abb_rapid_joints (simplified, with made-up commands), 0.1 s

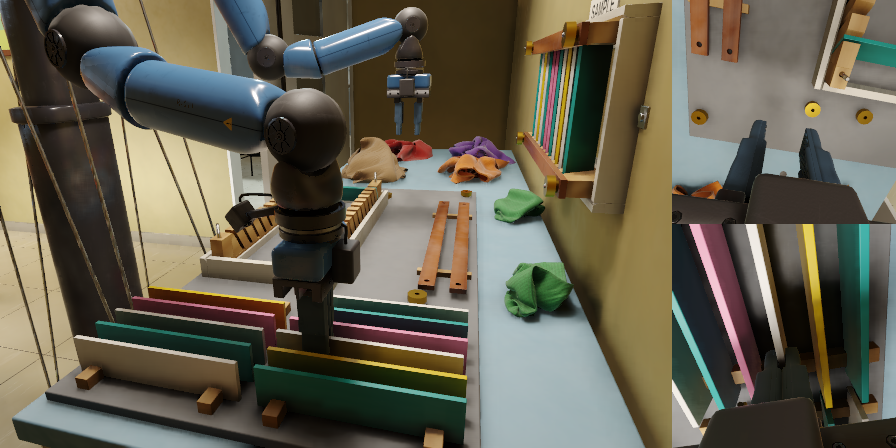R joints 16 18 63 0 -81 -15, 523 -338 54, 1 0 -100, -1 -100 0, 5. L joints 15 18 88 0 -107 -105, 527 339 194, 0 0 -100, -100 0 0, 32. Torso joints 831. Base. Camera 667 -728 328, -28 90 -32, 96 28 -3
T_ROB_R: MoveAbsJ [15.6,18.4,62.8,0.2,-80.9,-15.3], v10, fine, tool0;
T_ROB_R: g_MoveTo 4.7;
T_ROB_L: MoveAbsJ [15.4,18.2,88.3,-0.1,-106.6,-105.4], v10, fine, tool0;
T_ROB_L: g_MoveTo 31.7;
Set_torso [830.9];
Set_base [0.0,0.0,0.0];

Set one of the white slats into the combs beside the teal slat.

T_ROB_R: MoveAbsJ [15.6,17.6,67.3,0.2,-84.6,-15.3], v200, fine, tool0;
T_ROB_R: g_MoveTo 0.0;
Set_base [0.2,0.0,0.0];
